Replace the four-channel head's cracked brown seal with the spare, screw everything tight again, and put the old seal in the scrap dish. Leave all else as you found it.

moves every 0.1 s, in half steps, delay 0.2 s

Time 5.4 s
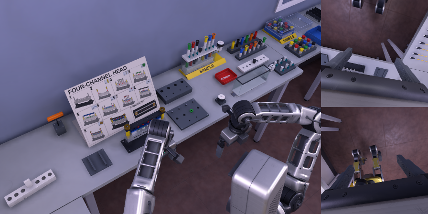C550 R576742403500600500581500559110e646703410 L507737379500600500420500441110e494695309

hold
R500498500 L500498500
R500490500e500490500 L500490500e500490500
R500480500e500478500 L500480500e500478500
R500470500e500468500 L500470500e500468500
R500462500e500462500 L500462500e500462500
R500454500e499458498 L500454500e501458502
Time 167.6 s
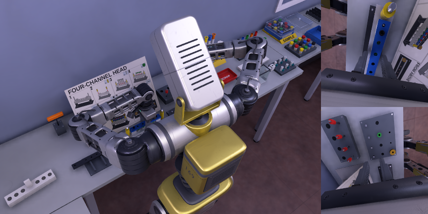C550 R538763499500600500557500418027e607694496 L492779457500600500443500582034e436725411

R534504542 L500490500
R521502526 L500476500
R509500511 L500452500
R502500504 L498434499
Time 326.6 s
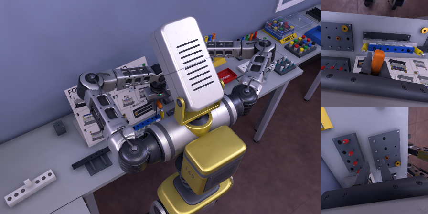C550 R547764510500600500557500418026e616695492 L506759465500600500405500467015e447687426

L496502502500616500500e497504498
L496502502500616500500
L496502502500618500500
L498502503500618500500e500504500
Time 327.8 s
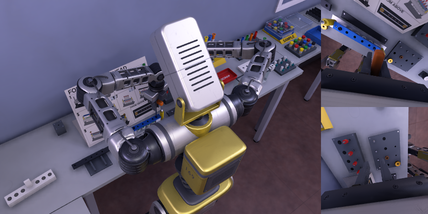C550 R547764510500600500557500418026e616695492 L504759466500600499576500565015e446692426

L503502502502616501500
L503502502503618499500e501504503
Re500492500 L503502499501618498500
L503500499500608500500
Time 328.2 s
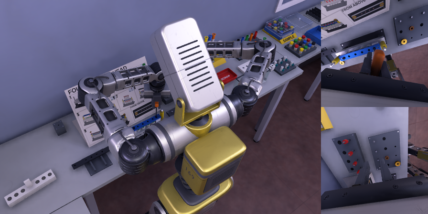C550 R547764510500600500557500418026e616696492 L505759467500600500600500493015e446693427

L502494501500566500500
L499488502500516500500
L499486502502454501500e500486500
Re503502502 L497494501502406501500e501486498
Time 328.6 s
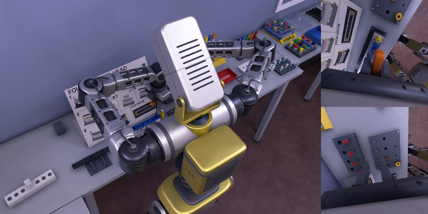C550 R547764510500600500557500418026e615695492 L506759466500600499569499428015e446693427

L497502501500388500500
L496502499500386500500e500498500
L496498499500384500500
L497500498500384500500e499488497
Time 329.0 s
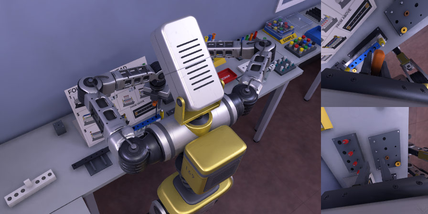C550 R547764510500600500557500418026e616695492 L505758467500600500597500477015e446692427

L497500498500384500500
L498498496500384500500
L498498496500384500500
L498500496500384500500e500492500
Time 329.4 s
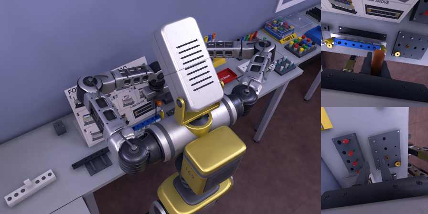C550 R547764510500600500557500418026e616696492 L504758466500600500580500561015e446690426

L501500496500382500500
L501500496500382500500e501486498
L501502496500384500500
L502498497500384500500
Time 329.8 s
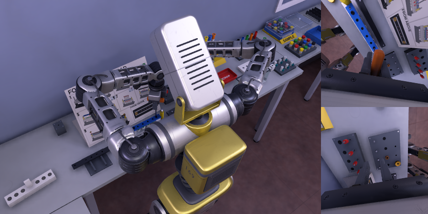C550 R547764510500600500557500418026e616695492 L504758465500600500492500600015e446688426

L504498498500384500500
L506500499500384500500e506486502
L506500499500384500500
L506500499500384500500
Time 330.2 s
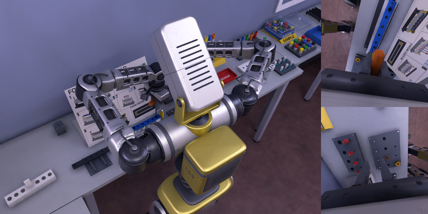C550 R547764510500600500557500418026e616695492 L504757465500600500425500566015e446687426

L504500501500384500500e505492503
L503500502500382500500
L502500504500382500500e506486502
L502500504500384500500
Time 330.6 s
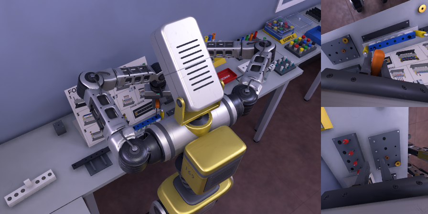C550 R547764510500600500557500418026e616695492 L506758465500600500401500484015e447685426

L502498504500384500500
L501500503502392501500e507484500
L500508500502434501500
L501512498500476500500
